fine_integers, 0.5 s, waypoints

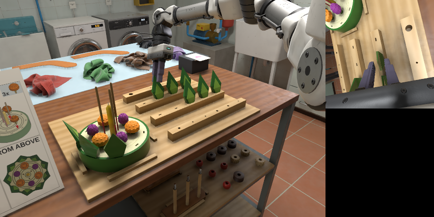R 815 -75 947, -29 38 -88, 95 -1 -32, 23. Base. Camera 153 367 1273, 71 -50 -50, -59 -81 -3
81469,-7474,94673,-19361,-18012,-594,2313,0,0,0

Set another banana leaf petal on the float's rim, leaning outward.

80821,-6654,92669,-19357,-18014,-597,13,-56,11,-4
